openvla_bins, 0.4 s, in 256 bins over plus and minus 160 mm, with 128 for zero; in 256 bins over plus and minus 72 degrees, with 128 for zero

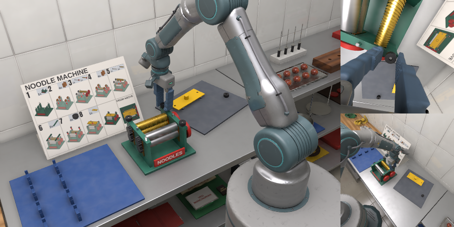R -37 -41 1432, 0 78 63, -65 -48 59, 34. Base. Camera 928, -5 -82 -57

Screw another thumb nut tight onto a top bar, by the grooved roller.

124 134 121 123 57 79 97 128 128 128
